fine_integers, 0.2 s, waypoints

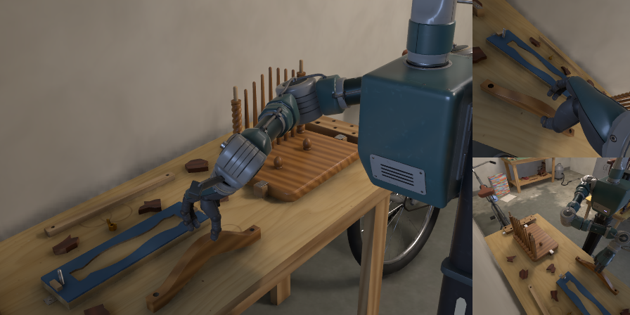R 376 266 913, 1 0 -100, 100 1 1, 46, tips 15 17 124, 24 78 125, 7 77 125, -10 40 66, -21 39 59. Base. Camera -336 868 1558, 63 -63 -46, -72 -69 -5
37644,26613,91330,22134,22258,128,4582,1509,1653,12419,2421,7771,12540,660,7699,12528,-998,4032,6587,-2148,3898,5908,0,0,0

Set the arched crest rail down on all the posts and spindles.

37715,26435,91378,22058,22264,211,4582,1517,1602,12427,2422,7757,12539,655,7659,12547,-1004,4030,6589,-2099,3841,5833,1,-9,-4
